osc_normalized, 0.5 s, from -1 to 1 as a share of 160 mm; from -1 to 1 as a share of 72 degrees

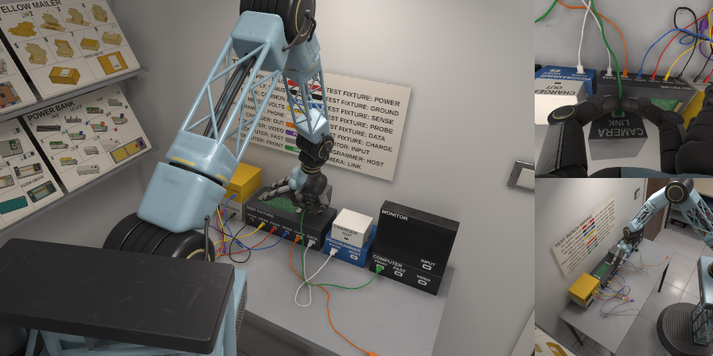R 715 -203 191, 21 6 -98, 27 96 12, 0, tips 0 -17 160, 30 126 155, 0 4 159, -30 127 155. Base. Camera -403 -237 975, 85 12 -52, 15 -99 2

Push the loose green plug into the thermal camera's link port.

[0.048, -0.016, 0.004, 0.000, 0.000, 0.000, 0.99, 0.000, 0.000, 0.000, 0.000, 0.000, 0.000, 0.000, 0.000, 0.000, 0.000, 0.000, 0.000, -0.002, 0.000, 0.000]
